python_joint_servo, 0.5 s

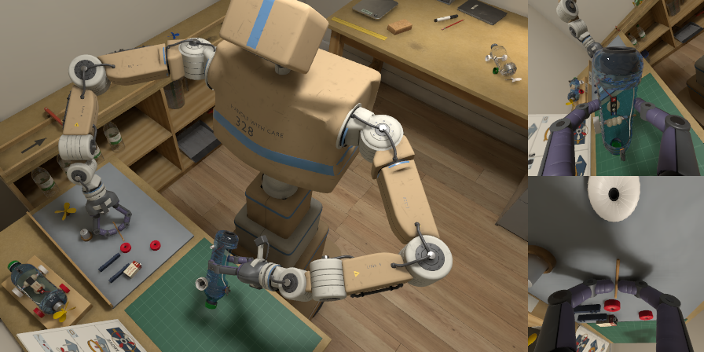R joints 95 47 -124 85 -39 17 -27, 455 -304 6, 13 37 -92, -94 35 0, 4, tips 0 -11 130, 0 10 130. L joints 73 49 -83 104 -34 21 109, 407 76 162, 5 -88 -46, -75 27 -61, 45, tips 0 33 145, 0 -29 146. Torso joints 539. Base. Camera 710 410 1087, -50 -34 -79, -56 83 0
right.servo_j([1.649, 0.817, -2.163, 1.477, -0.674, 0.290, -0.474])
right.gripper.move(0.004)
right.move_thumb(0.000, -0.011, 0.130)
right.move_index(0.000, 0.010, 0.130)
left.servo_j([1.279, 0.849, -1.442, 1.810, -0.585, 0.374, 1.899])
left.gripper.move(0.045)
left.move_thumb(0.000, 0.033, 0.145)
left.move_index(0.000, -0.029, 0.146)
torso.move(0.539)
base.move(0.000, 0.000, 0.000)

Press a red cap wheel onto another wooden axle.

right.servo_j([1.647, 0.817, -2.164, 1.477, -0.674, 0.290, -0.475])
right.gripper.move(0.000)
right.move_thumb(0.000, -0.009, 0.129)
right.move_index(0.000, 0.005, 0.130)
left.gripper.move(0.030)
left.move_thumb(0.000, 0.017, 0.141)
left.move_index(0.000, -0.005, 0.139)
